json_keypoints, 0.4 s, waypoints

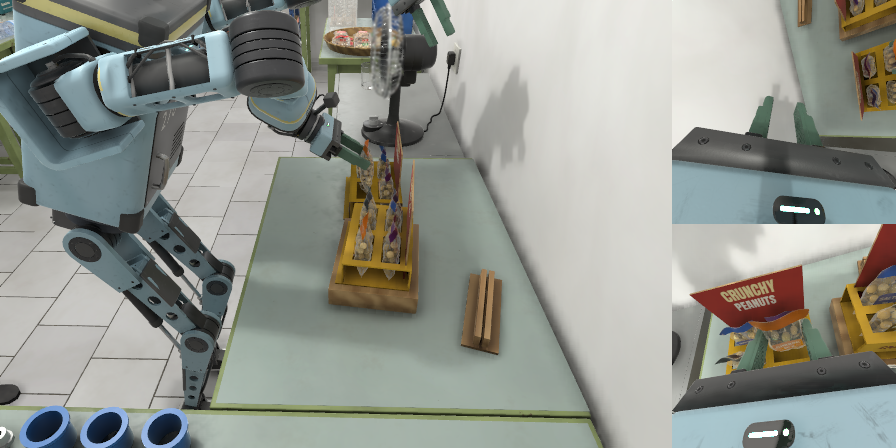R 519 -55 137, 85 -2 -53, -2 -100 0, 47. L 659 -23 387, 47 -40 -79, -64 46 -62, 30. Base. Camera 474 -924 605, -2 80 -60, 100 2 -1
{"right": {"points": [417.5, -52.5, 200.9, 519.9, -21.2, 137.2, 518.4, -88.4, 137.2]}, "left": {"points": [602.2, 24.3, 481.8, 643.1, -11.6, 371.9, 675.2, -34.9, 403.0]}, "base": [0.0, 0.0, 0.000]}

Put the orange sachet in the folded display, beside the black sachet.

{"right": {"points": [417.0, -53.4, 197.5, 519.9, -20.9, 135.1, 518.3, -87.9, 133.6]}, "left": {"points": [602.2, 24.4, 481.6, 643.2, -11.4, 371.8, 675.2, -34.7, 402.8]}, "base": [0.0, 0.2, 0.000]}
